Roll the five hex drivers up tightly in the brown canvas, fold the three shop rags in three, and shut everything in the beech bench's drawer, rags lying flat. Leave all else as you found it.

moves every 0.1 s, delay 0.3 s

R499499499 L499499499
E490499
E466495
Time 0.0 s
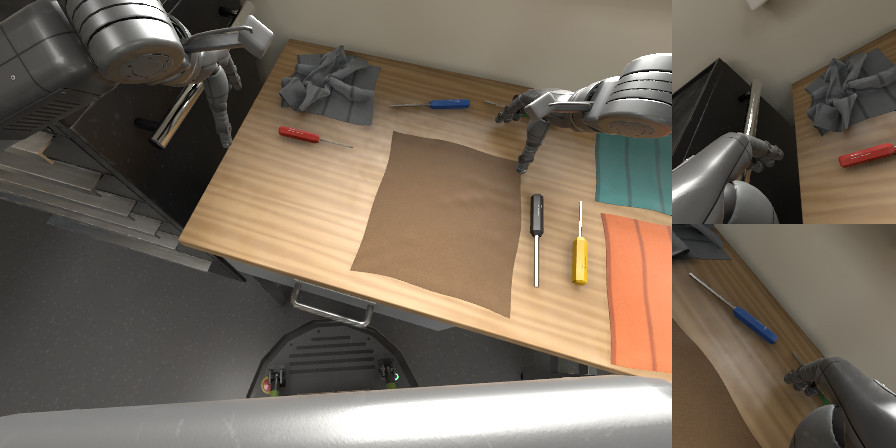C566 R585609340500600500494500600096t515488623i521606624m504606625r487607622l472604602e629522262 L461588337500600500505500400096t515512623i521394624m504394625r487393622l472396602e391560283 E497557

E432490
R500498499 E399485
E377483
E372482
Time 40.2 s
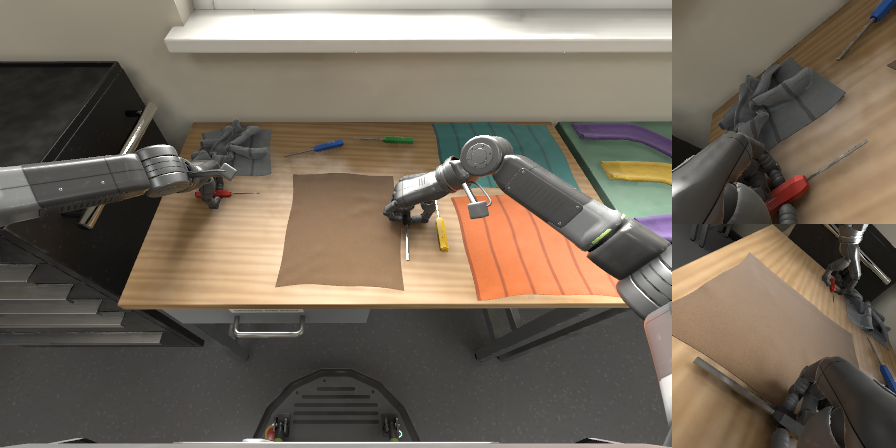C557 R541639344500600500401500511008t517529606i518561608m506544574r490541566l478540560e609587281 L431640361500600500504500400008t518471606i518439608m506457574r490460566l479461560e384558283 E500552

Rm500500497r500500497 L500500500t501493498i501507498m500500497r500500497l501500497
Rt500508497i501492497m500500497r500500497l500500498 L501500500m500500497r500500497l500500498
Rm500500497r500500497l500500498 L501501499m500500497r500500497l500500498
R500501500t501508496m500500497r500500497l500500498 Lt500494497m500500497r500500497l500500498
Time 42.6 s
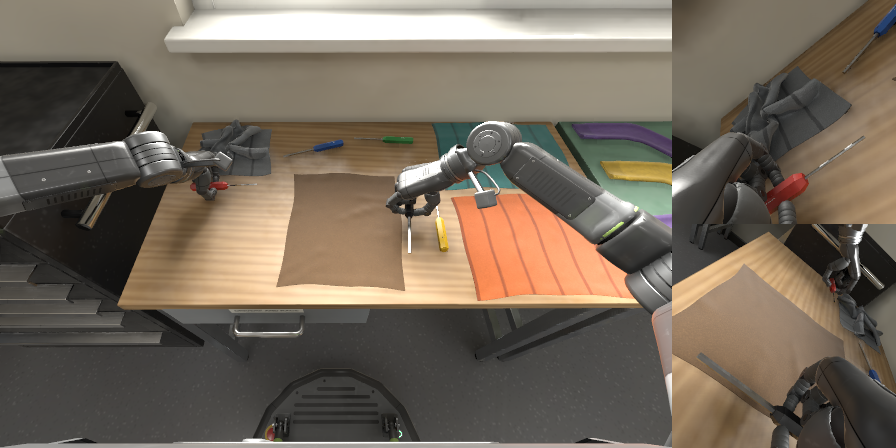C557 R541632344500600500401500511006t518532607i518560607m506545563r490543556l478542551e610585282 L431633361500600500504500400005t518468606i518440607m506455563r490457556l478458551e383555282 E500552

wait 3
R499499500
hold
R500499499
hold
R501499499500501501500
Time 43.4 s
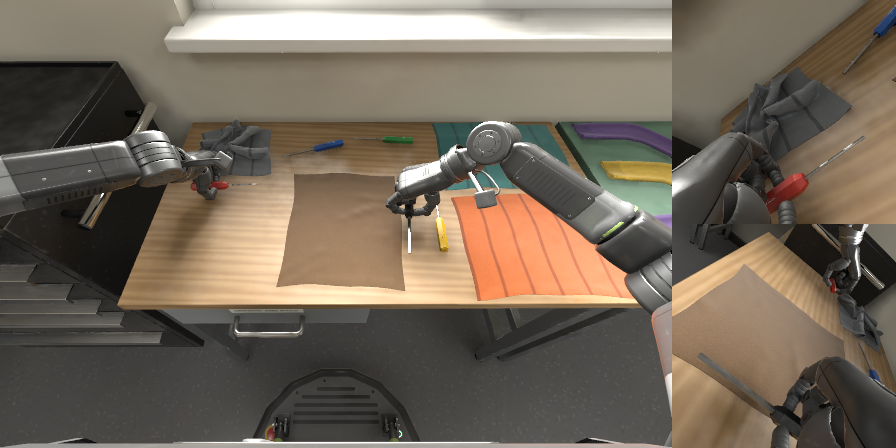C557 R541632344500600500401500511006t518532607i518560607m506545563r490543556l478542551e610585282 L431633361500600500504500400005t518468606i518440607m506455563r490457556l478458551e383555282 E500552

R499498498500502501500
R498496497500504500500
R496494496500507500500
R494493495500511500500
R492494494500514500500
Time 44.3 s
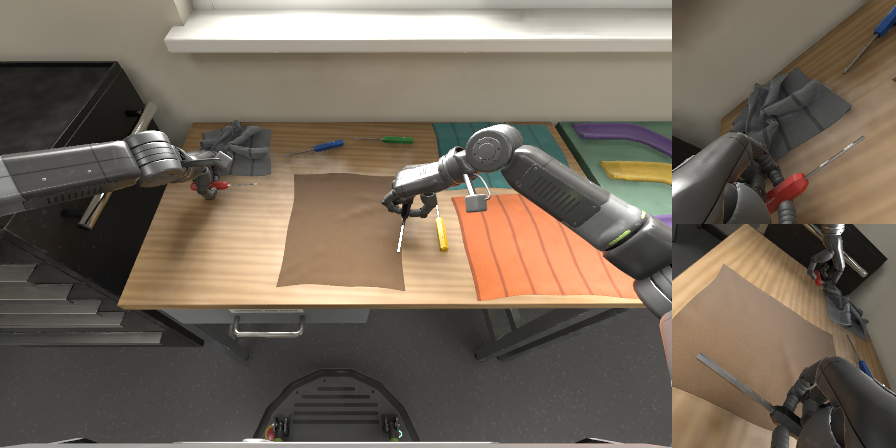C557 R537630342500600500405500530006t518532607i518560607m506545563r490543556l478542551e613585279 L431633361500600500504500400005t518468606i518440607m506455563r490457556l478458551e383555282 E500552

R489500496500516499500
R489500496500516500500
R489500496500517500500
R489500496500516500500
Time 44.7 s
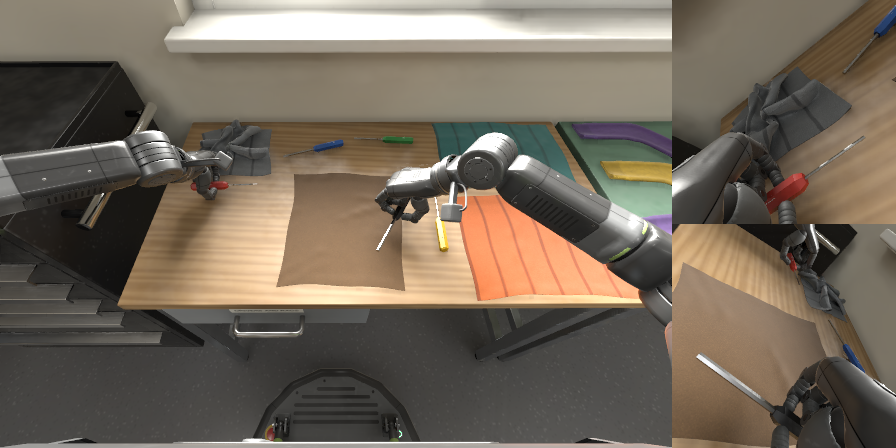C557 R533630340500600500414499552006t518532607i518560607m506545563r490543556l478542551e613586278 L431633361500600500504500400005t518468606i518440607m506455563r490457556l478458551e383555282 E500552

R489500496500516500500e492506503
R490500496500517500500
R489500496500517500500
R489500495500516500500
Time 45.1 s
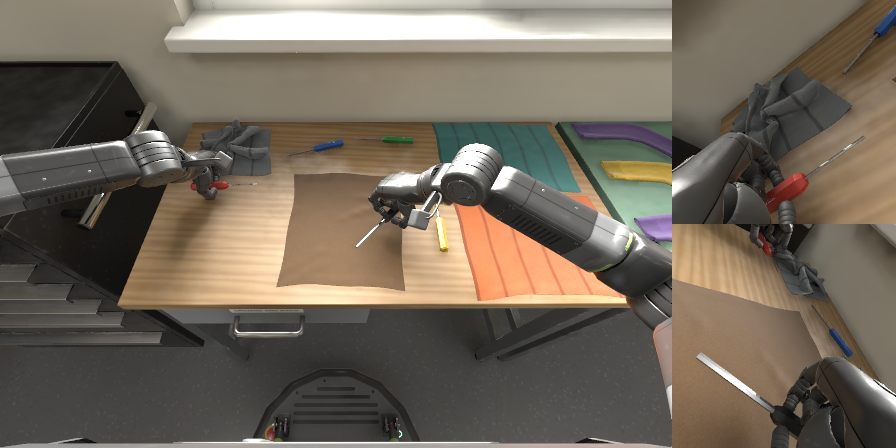C557 R528630339500600500429500570006t518532607i518560607m506545563r490543556l478542551e610589278 L431633361500600500504500400005t518468606i518440607m506455563r490457556l478458551e383555282 E500552

R489500496500516500500
R489500496500517500500
R489500496501517500500
R489500496501516500500
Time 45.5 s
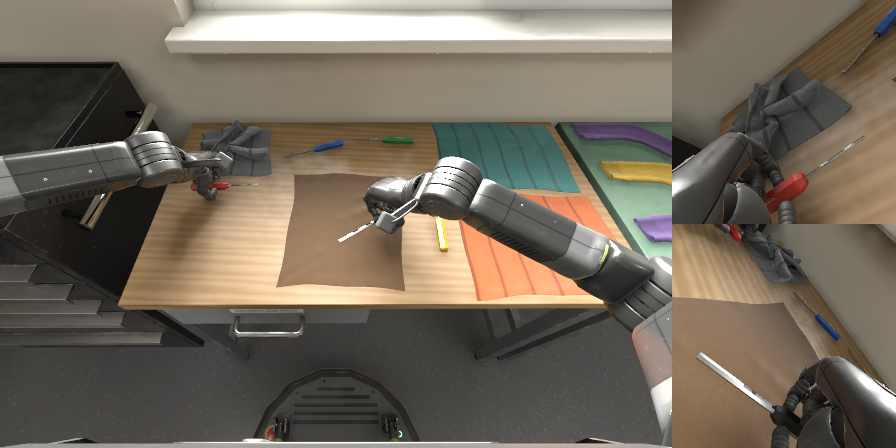C556 R524631338500600500448500586006t518532607i518560607m506545563r490543556l478542551e605594280 L431633362500600500504500400005t518468606i518440607m506455563r490457556l478458551e383555282 E500552

R490500496500516500500
R490500496500516500500
R489500496500516500500
R490501496500515499500
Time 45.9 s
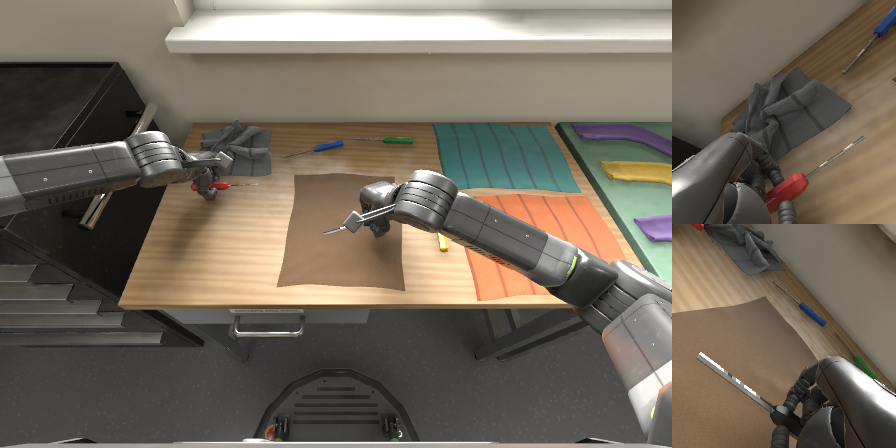C556 R520631336499600501468499595006t518532607i518560607m506545563r490543556l478542551e599598281 L431633362500600500504500400005t518468606i518440607m506455563r490457556l478458551e383555282 E500552

R492502496500513499500e482506506
R495504497500509500500
R497506498500506500500
R499508499
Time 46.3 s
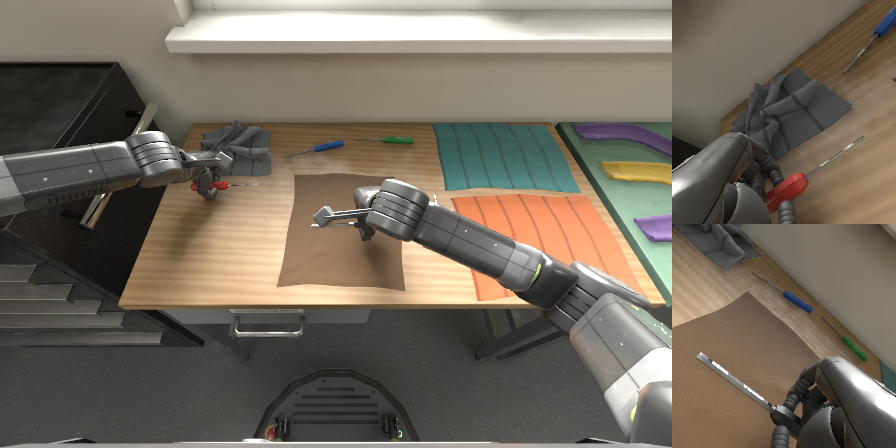C556 R515632335499600500491500600006t518532607i518560607m506545563r490543556l478542551e590603283 L431633362500600500504500400005t518468606i518440607m506455563r490457556l478458551e383555282 E500552

R500509499
R501508499
R501507499
R501505500
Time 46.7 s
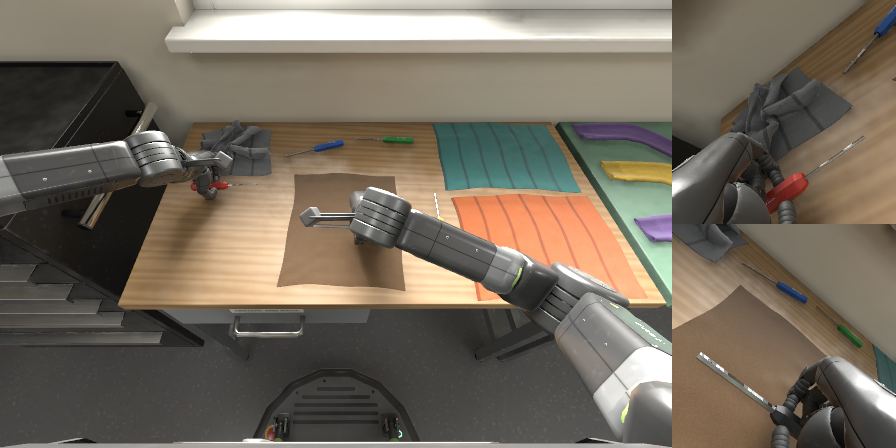C557 R513635334500600500501500600006t518532607i518560607m506545563r490543556l478542551e586605283 L431633362500600500504500400005t518468606i518440607m506455563r490457556l478458551e383555282 E500552

R501503500
hold
hold
hold
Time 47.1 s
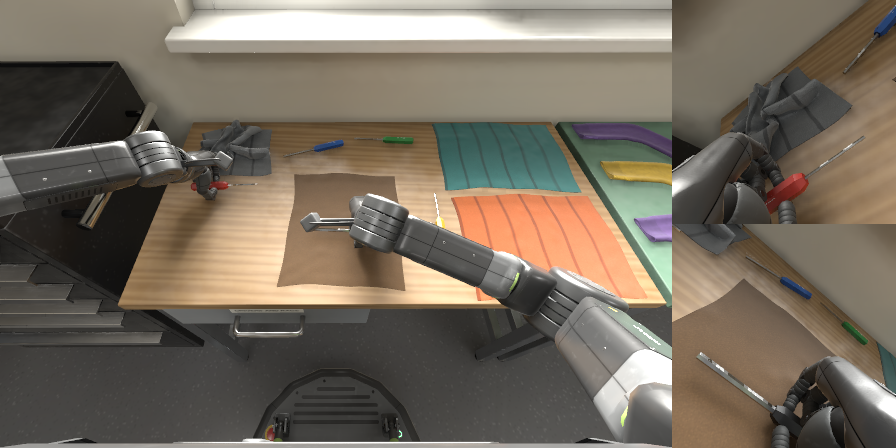C557 R513638335500600500501500600006t518532607i518560607m506545563r490543556l478542551e587606282 L431633362500600500504500400005t518468606i518440607m506455563r490457556l478458551e383555282 E500552

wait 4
Rt500504498i501496498
Rt501500500i500499500
Rt500499500i500501500
Rt500498500i500501500
R501499499t500497501i500502500
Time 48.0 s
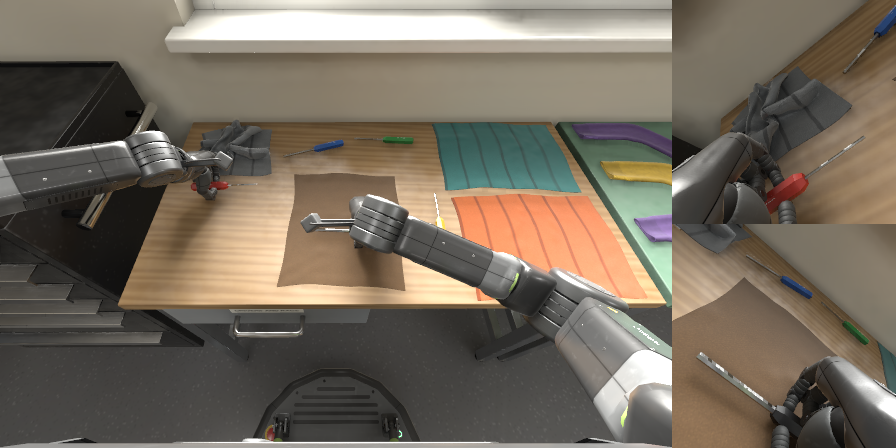C557 R513638335500600500500500600006t518532607i518561608m506545563r490543556l478542551e587606282 L431633362500600500504500400005t518468606i518440607m506455563r490457556l478458551e383555282 E500552

Rt500497500i500503500
Ri499504500m500500502r500499501l500499501
R501499499t499499499m500499505r500499502
Rm500500506r500498506l501498505
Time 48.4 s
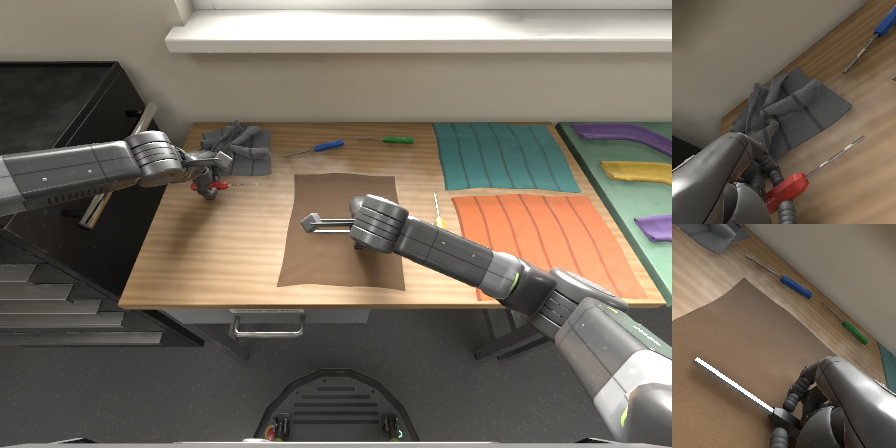C557 R513638335500600500500500600011t518528608i518563608m506545563r490543556l478542551e587606282 L431633362500600500504500400005t518468606i518440607m506455563r490457556l478458551e383555282 E500552

Ri500501500m500499505
Rm500499504
Rm500499504r500500502l500500502
Rm500500503r500500502
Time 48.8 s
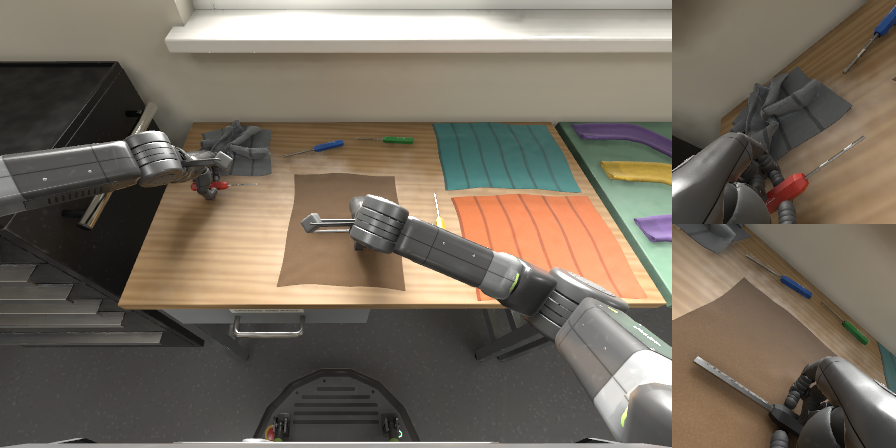C557 R513638335500600500500500600013t517527607i517566608m506544569r490541561l478540555e587606282 L431633362500600500504500400005t518468606i518440607m506455563r490457556l478458551e383555282 E500552

Rr500500502l500500502
Rr500500502
R501498499t500497500i500502500m500500501r500500502l500500502
R501496499
R501493499r500499501l501500501
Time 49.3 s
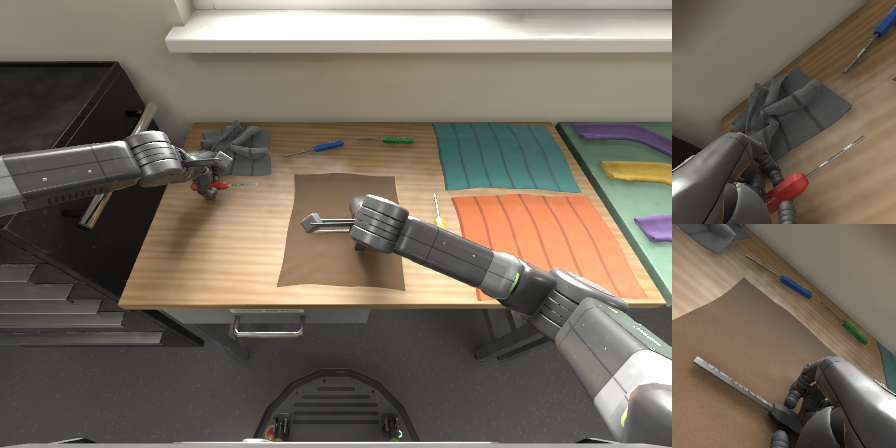C557 R514638335500600500500500600013t517527607i517567608m506543573r490541564l478540558e587606282 L431633362500600500504500400005t518468606i518440607m506455563r490457556l478458551e383555282 E500552

R501491499r500499501
R501488500
R503487500500498500500
R506488499500495500500
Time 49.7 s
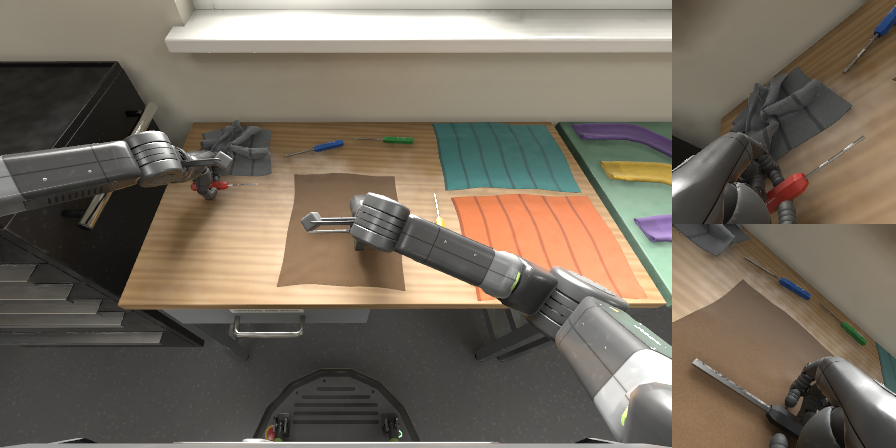C557 R514637334500600500500500600017t517524607i517568608m506543574r490541566l479540559e587606282 L431633362500600500504500400005t518468606i518440607m506455563r490457556l478458551e383555282 E500552

R510491499500492500500
R513494500500489500500
R515497500500486501500
R517499500500485501500 L502498498
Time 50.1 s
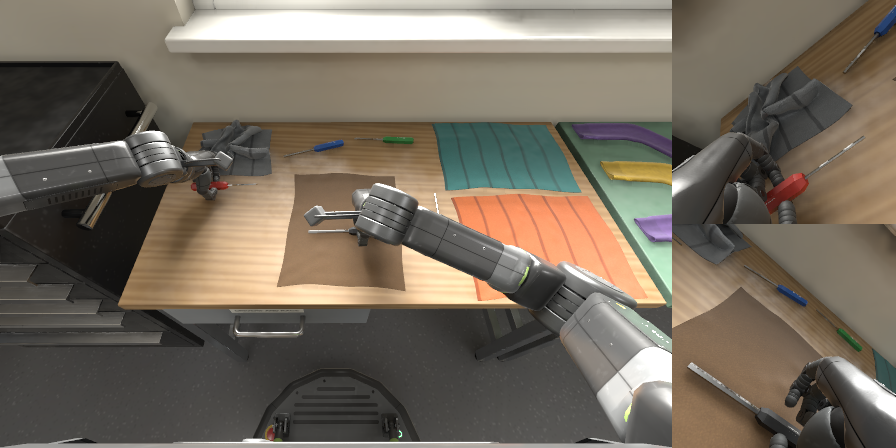C557 R516632335500600500494500600017t517524607i517569608m506543574r490540566l479540559e590603283 L431633362500600500504500400005t518468606i518440607m506455563r490457556l478458551e383555282 E500552

R517499500500484500500 L505497496
R517499500500484500500e526484493 L511495491
R517499500500484500500 L519493486
R517499500500484500500 L526491481
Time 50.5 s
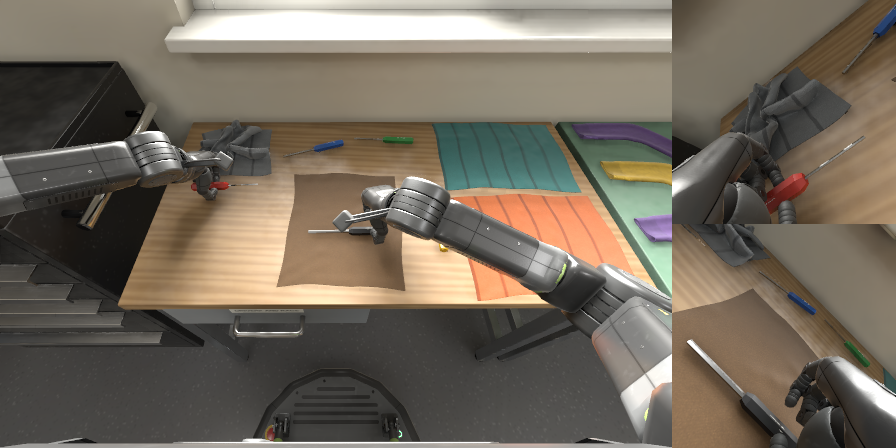C557 R521631335500600500475500597017t517524607i517569608m506543574r490540566l479540559e598600281 L432633361500600500504500400005t518468606i518440607m506455563r490457556l478458551e383555282 E500552

R518499500500484501500 L533490477e506498507
R518499500500484501500 L536491476e507497509
R517499500500484500500 L536493478500501500500e511499512
R517499500500484500500 L535496481
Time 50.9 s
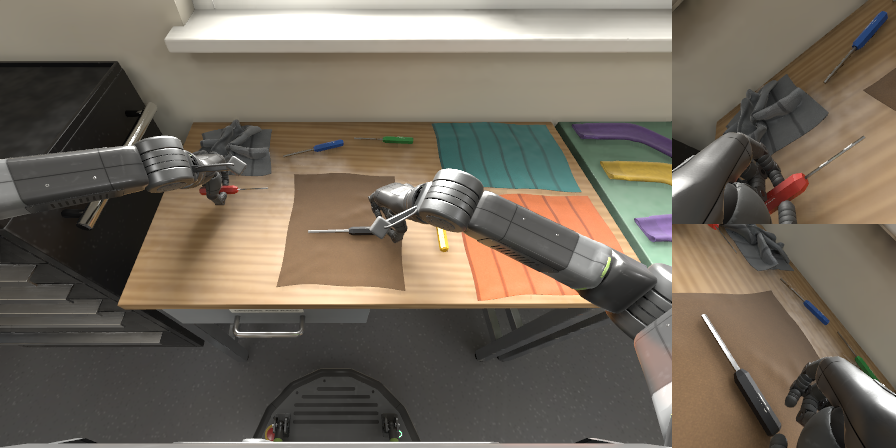C557 R529631335500600500450500587017t517524607i517569608m506543574r490540566l479540559e610592276 L442630354500600500505500400005t518468606i518440607m506455563r490457556l478458551e384555283 E500552

R517499501500485500500 L533499484500502500500
R517499500499485500500 L532501485
R516499500499484500500 L532501486500502501500
R516499500500484500500 L532501487500502500500e520503517
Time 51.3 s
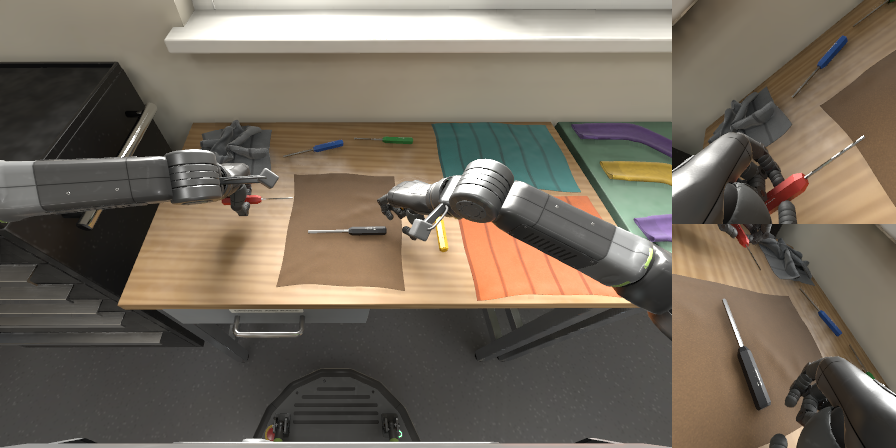C556 R535631336500600500433500575017t517524607i517569608m506543574r490540566l479540559e616588274 L455628347500600500504500400005t518468606i518440607m506455563r490457556l478458551e387555287 E500552

R517499500500484500500 L531502487500502500500
R517499499500484500500 L531502487500502500500
R517498500500484500500 L532502486500502500500
R516499500500484500500 L532501487500502500500
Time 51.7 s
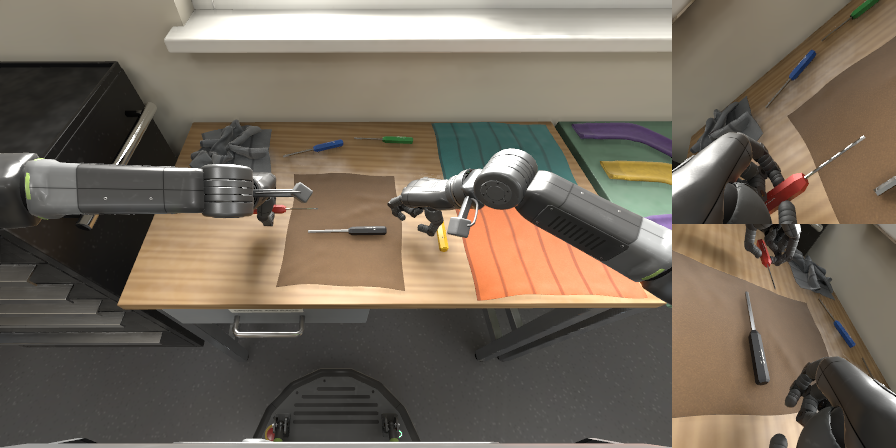C557 R543631336500600499416500555017t517524607i517569608m506543574r490540566l479540559e620582271 L470629340500600500500500400005t518468606i518440607m506455563r490457556l478458551e397557295 E500552

R516499501500484500500 L531501487500502500500e526504514
R516499500500484500500 L529502487e526503513
R515498500501484500500 L525501489500501500500
R515499500500485500500 L520501491500501500500
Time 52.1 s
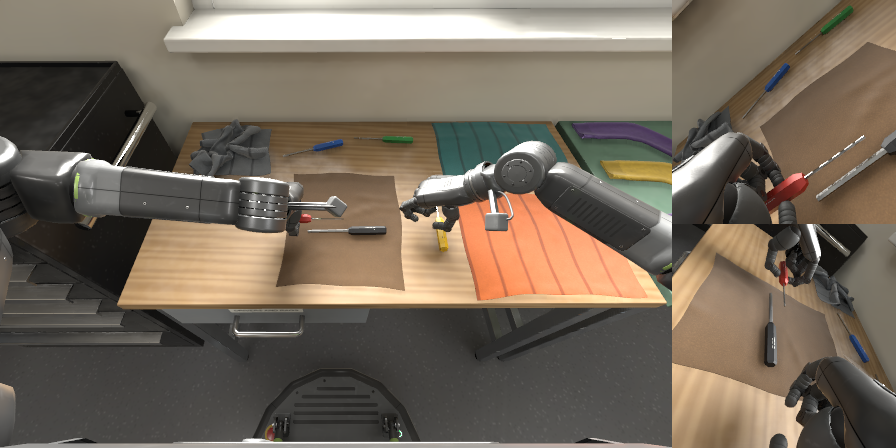C557 R550631336500600499406500534017t517524607i517569608m506543574r490540566l479540559e622580271 L484630335500600500497500400005t518468606i518440607m506455563r490457556l478458551e407561301 E500552

R513499500500486500500 L513500494500501500500
R509499500500489500500 L507500496
R506498500500493500500
hold
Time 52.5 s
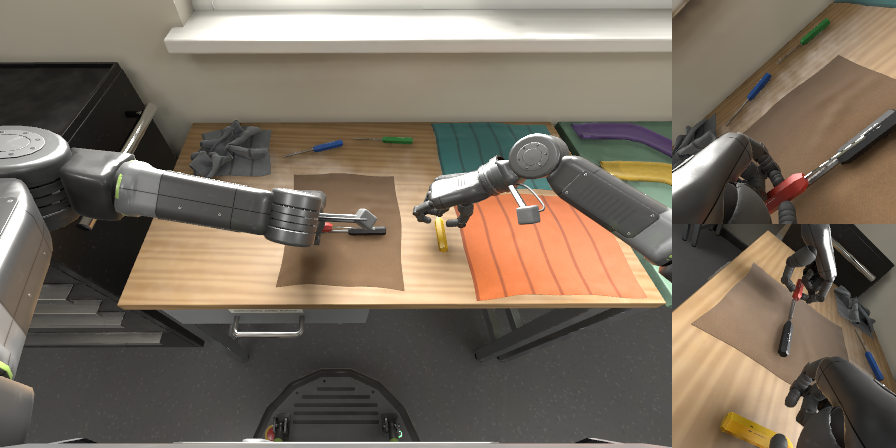C556 R556631337500600500401500515017t517524607i517569608m506543574r490540566l479540559e621580271 L492631332500600500496500400005t518468606i518440607m506455563r490457556l478458551e413562305 E500552

R500499499500499500500
R499499499 Lt500494496i501507498
hold
hold
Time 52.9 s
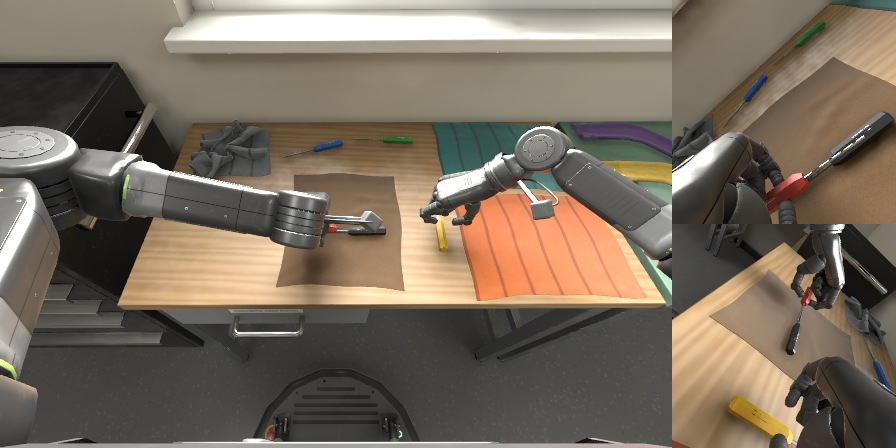C556 R558631337499600500400499506017t517524607i517569608m506543574r490540566l479540559e621580272 L493631331500600500496500400005t518468606i518440607m506455563r490457556l478458551e415563305 E500552

hold
hold
R498499499 L498499499
hold
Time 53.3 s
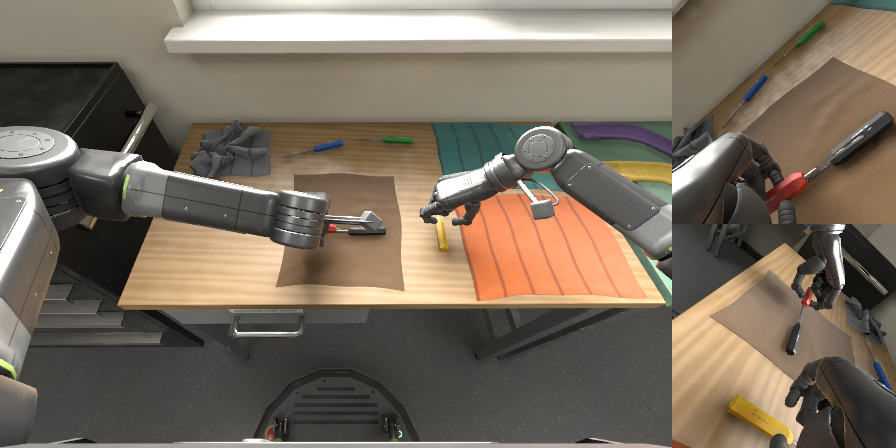C556 R558631337499600500400499506017t517524607i517569608m506543574r490540566l479540559e621580272 L493631331500600500496500400005t518467605i518439608m506455563r490457556l478458551e415563305 E500552

hold
L499499499
hold
hold
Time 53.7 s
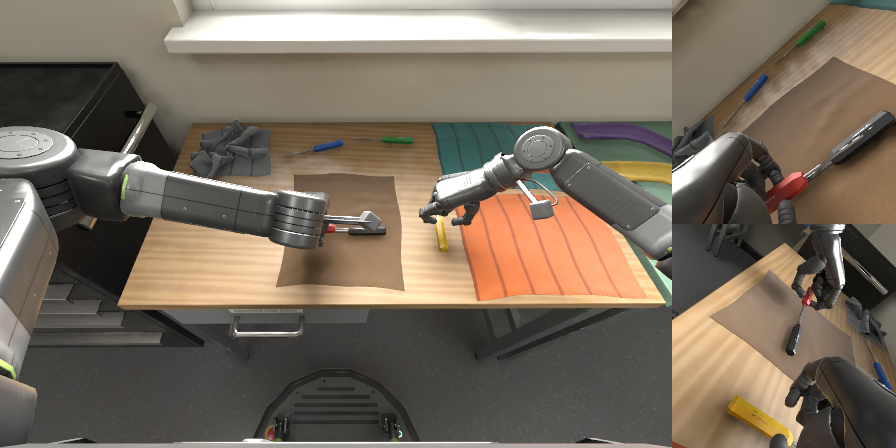C556 R558631337499600500400499506017t517524607i517569608m506543574r490540566l479540559e621580272 L493631331500600500496500400005t518467605i518439608m506455563r490457556l478458551e415563305 E500552

hold
R499500499500500499500 L499501499
R499503499 L499503499
R499505499 L499505499500499500500
R500507499 L500506500
R500508499 L500506500500499499500i502508496
R499508499 L499506500
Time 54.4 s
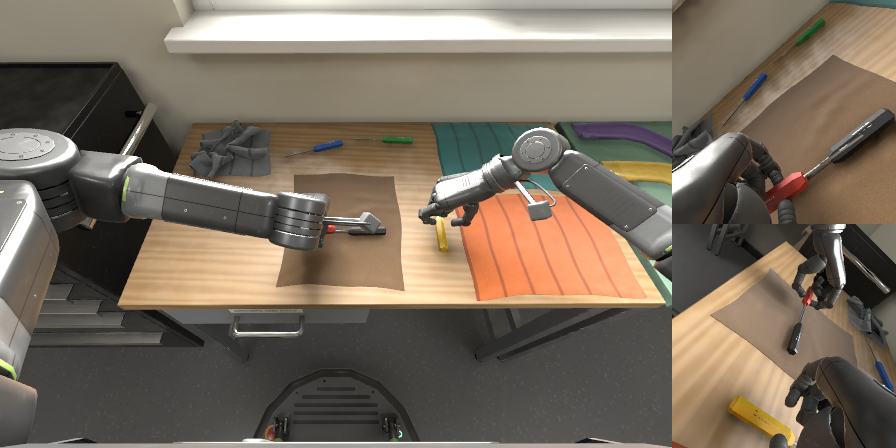C556 R558633337500600499400500506017t517524607i517569608m506543574r490540566l479540559e620580272 L493632331500600500496500400005t518467605i518439608m506455563r490457556l478458551e415563305 E500552

R499508499501500499500 L498505499500499500500
R499507499 L499503499501499500500
R499505499 L500501499
R500503499
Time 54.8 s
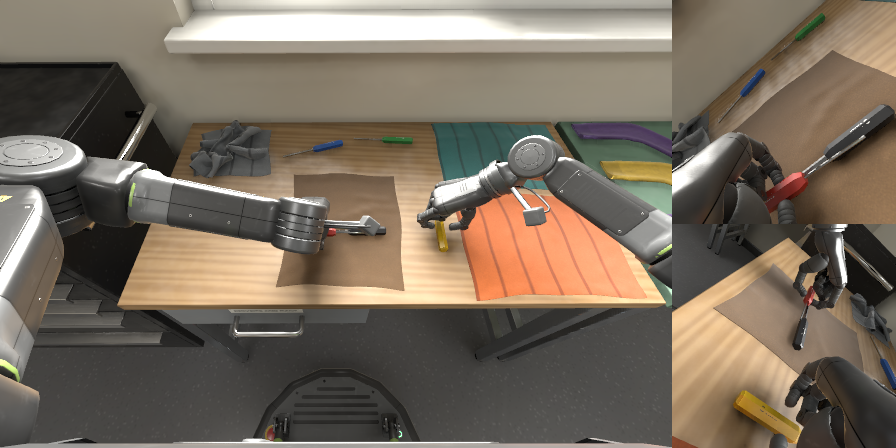C556 R558637337500600500400500506017t517524607i517569608m506543574r490540566l479540559e620582272 L493636331500600500498500400005t518467605i519439608m506455563r490457556l478458551e415566305 E500552

R500502499
L499499499
hold
Lt500496498
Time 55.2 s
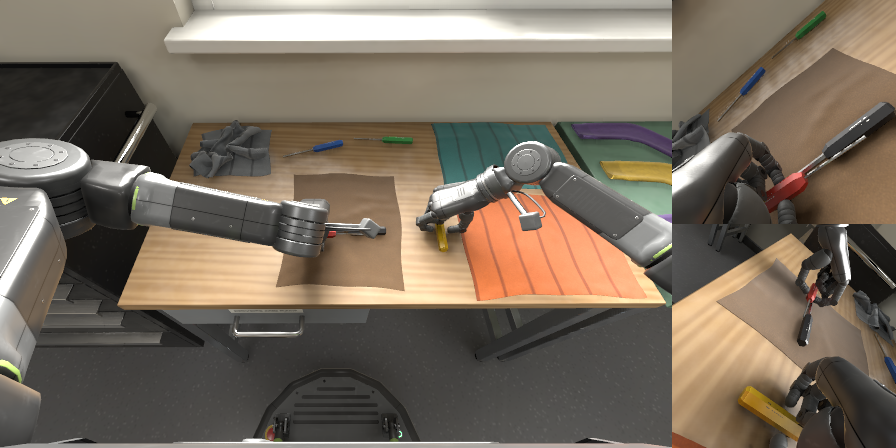C556 R558639337501600500400501506017t517524607i517569608m506543574r490540566l479540559e619583272 L493636331500600501498501400005t518467605i519439608m506455563r490457556l478458551e416566305 E500552

hold
Lt500497499i501506497
Lt500499499i500502499
Lt500500499i500499500
Lt500501499i500499500
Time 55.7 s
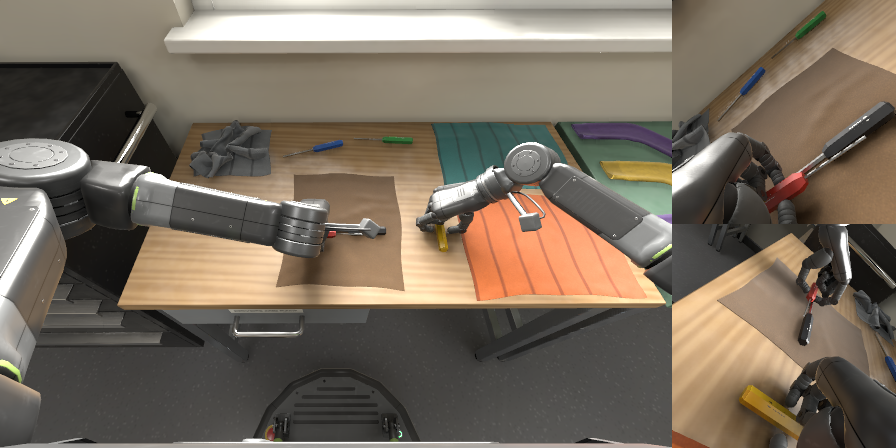C556 R558639337501600500400501506017t517524607i517569608m506543574r490540566l479540559e619583272 L493636331500600501498501400005t518467606i519439608m506455563r490457556l478458551e416567305 E500552

Lt500502500i500499500
Lt500503500i500498500
Lt500504500i500497499
Lt499502500i499497499m500501503r500501502l500501502
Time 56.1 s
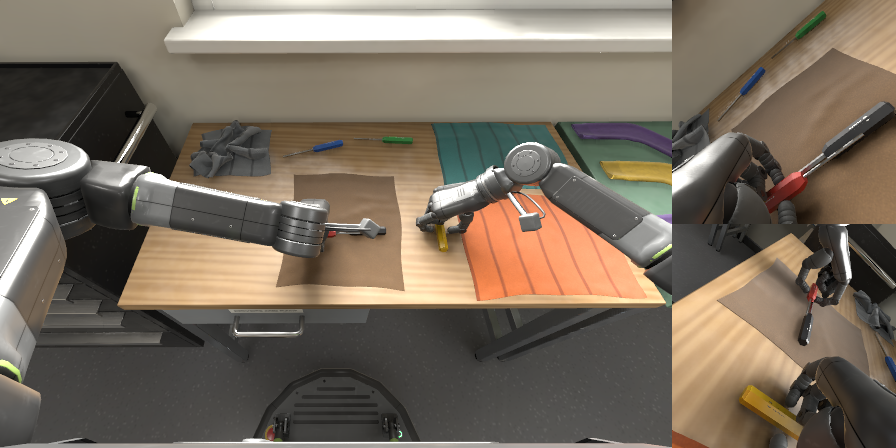C556 R558639337501600500400501506017t517524607i517569608m506543574r490540566l479540559e619583272 L493636331500600501498501400007t518468605i519437609m506455563r490457556l478458551e416567305 E500552

Lm500502507r500501504l500501503
Lt499500501m500502507r500503505l501502506
Lm500500506r500501506l500500504
Lm500500505l500500502
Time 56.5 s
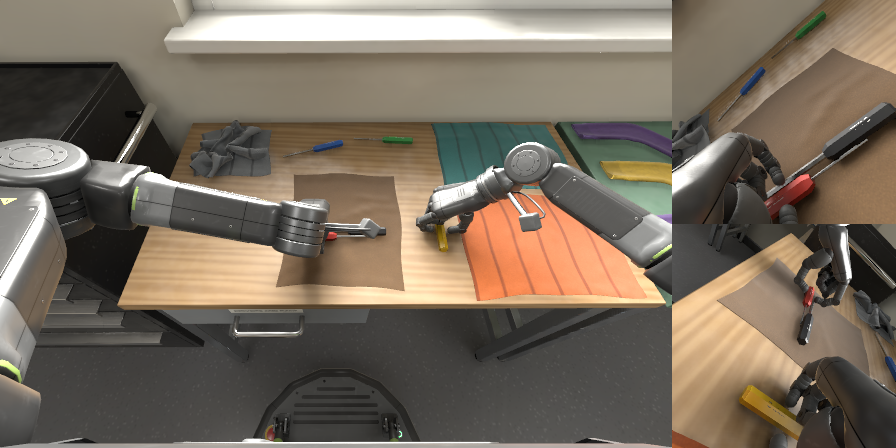C556 R558639337501600500400501506017t517524607i517569608m506543574r490540566l479540559e619583272 L493636331500600501498501400012t518472605i518434608m506455565r490458557l478459552e416566305 E500552

Lr500499503l500500502
Lt500503500i499497500r500500502
L499498499r500500502
L499496499l501500501
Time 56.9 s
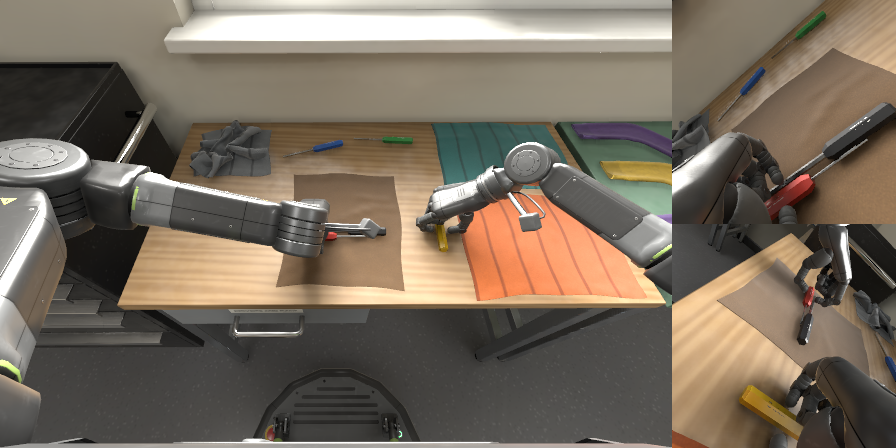C556 R558639337501600500400501506017t517524607i517569608m506543574r490540566l479540559e619583272 L493636331500600501498501400012t517472606i518434608m506457572r490460563l478460556e416566305 E500552

L499492500
L499489501e500491502
L497487505l500501501
L494486510
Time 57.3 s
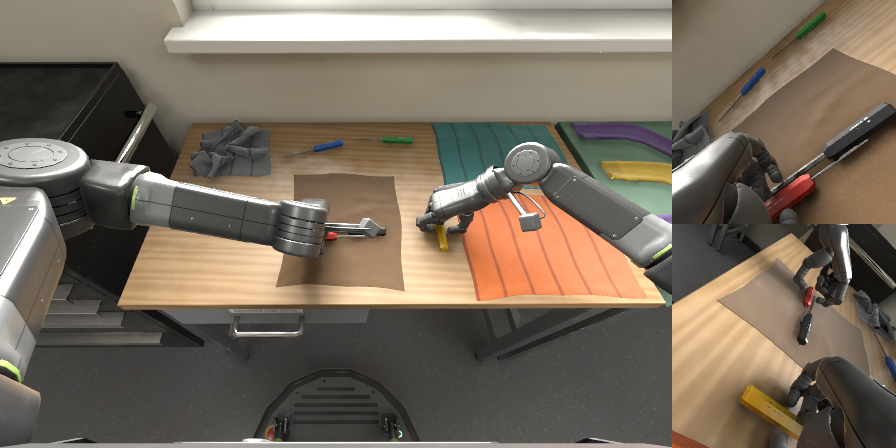C556 R558639337501600500400501506017t517524607i517569608m506543574r490540566l479540559e619583272 L493636331500600500498500400016t517475606i517431608m506457574r490460566l479460558e415566305 E500552

L489485519
L486487527
L482487535
L481488537e491488497
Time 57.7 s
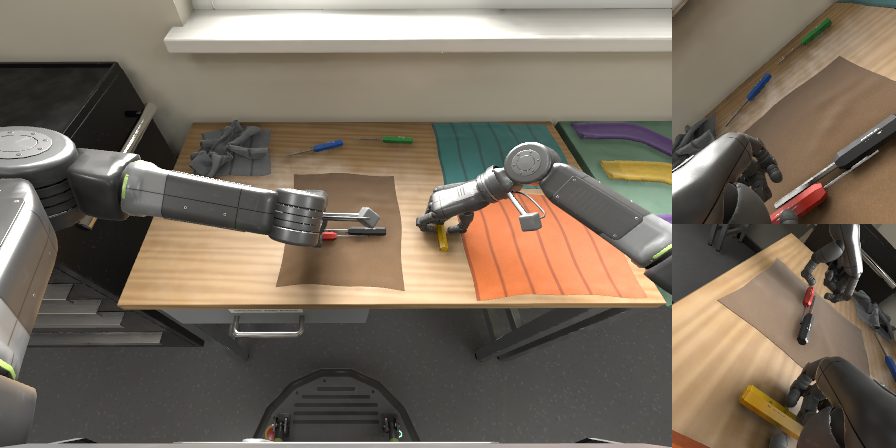C557 R558639337501600500400501506017t517524607i517569608m506543574r490540566l479540559e619583272 L491630335500600501498501400016t517475606i517431608m506457574r490460566l479461559e413561304 E500552

L482489535e493488498
L485491529
L489493521
L492495513
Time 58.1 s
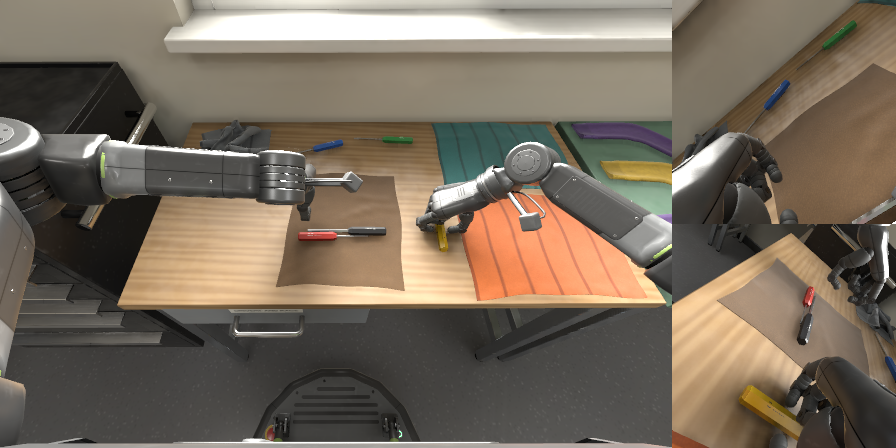C557 R558639337501600500400501506017t517524607i517569608m506543574r490540566l479540559e620583272 L485625350500600500498500400016t517475606i517431608m506457574r490460566l479461559e409557303 E500552

L496497505
hold
hold
hold
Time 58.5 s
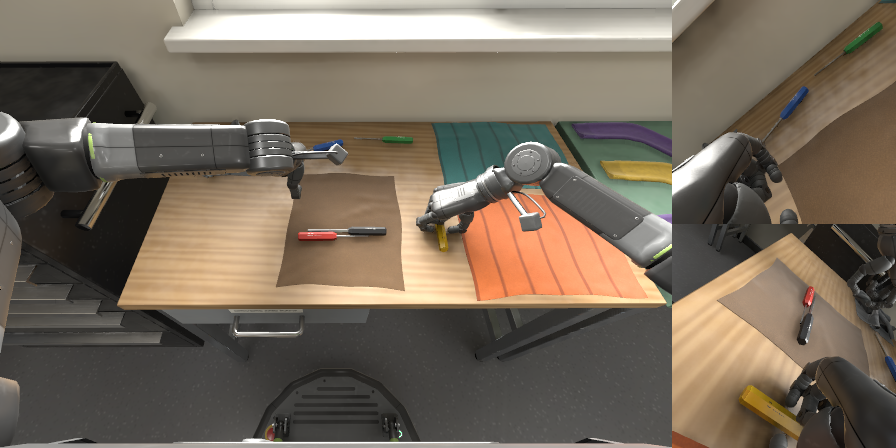C557 R558639337501600500400501506017t517524607i517569608m506543574r490540566l479540559e620583272 L480623358500600500498500400016t517475606i517431608m506457574r490460566l479461559e408555303 E500552

hold
hold
L500500498
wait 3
R499499499
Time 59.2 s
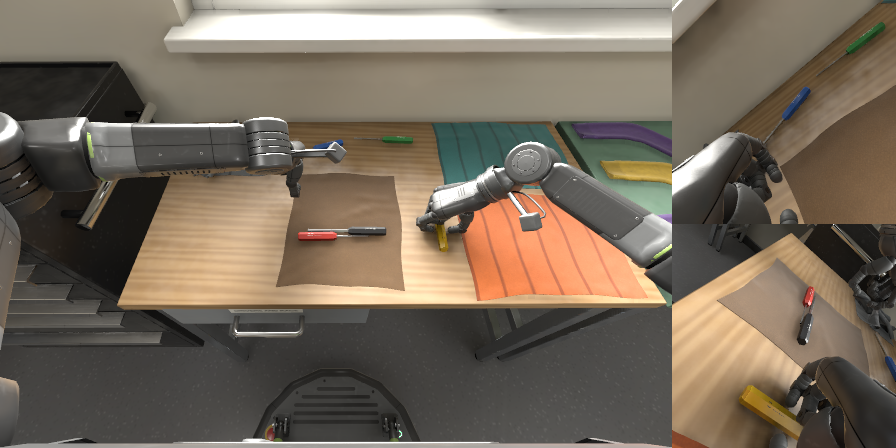C557 R558639337501600500400501506017t517524607i517569608m506543574r490540566l479540559e620583272 L481623358500600501498501400016t517475606i517431608m506457574r490460566l479461559e408556303 E500552

R499500499
hold
R499500499
R499501499
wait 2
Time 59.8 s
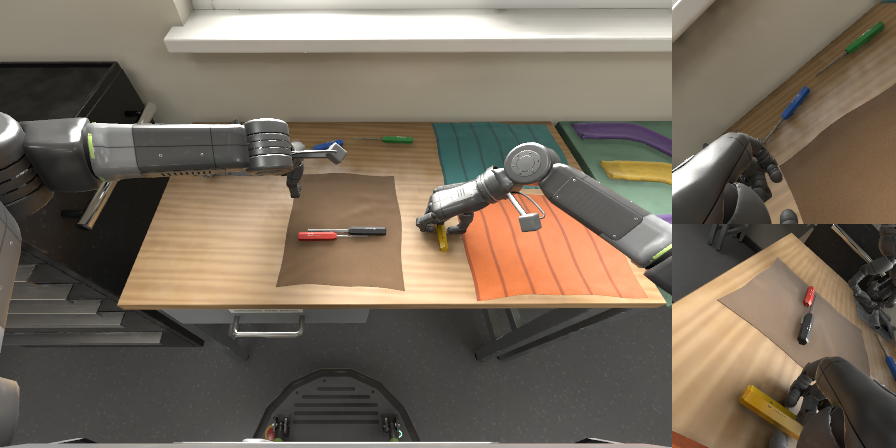C557 R558639337501600500400501506017t517524607i517569608m506543574r490540566l479540559e620583272 L481623357500600501498501400016t517475606i517431608m506457574r490460566l479461559e408556303 E500552

R500500499i499501500
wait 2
Rt500505500i500495500
hold
Ri501495500
Rt500502500i501495501
